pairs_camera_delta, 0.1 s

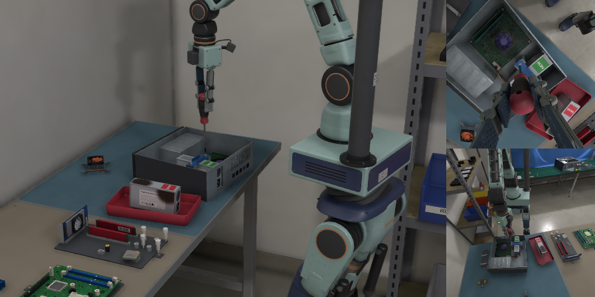R -55 -137 2099, -1 92 38, 54 32 -78, 29. Base. Camera 945, 0 -92 -38

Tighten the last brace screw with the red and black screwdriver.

position x=+0 y=-5 z=-2 grip=-9 | base forward=+0 left=+0 turn_left=+0.0
